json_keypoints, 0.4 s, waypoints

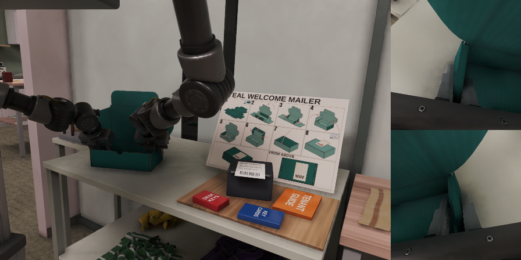R 581 -108 37, 67 1 -74, -1 -100 -2, 19. L 584 98 25, 65 -1 -76, -1 -100 1, 9. Base. Camera -385 -404 350, 96 16 -22, 17 -99 3
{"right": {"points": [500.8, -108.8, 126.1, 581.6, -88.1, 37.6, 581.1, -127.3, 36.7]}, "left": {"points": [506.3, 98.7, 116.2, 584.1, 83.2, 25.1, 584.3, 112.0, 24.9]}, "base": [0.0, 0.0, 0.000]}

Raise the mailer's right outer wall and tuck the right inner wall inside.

{"right": {"points": [502.5, -107.5, 123.3, 582.2, -91.8, 33.3, 581.4, -127.1, 33.4]}, "left": {"points": [506.6, 100.7, 112.6, 583.9, 86.7, 21.0, 584.2, 112.8, 21.0]}}
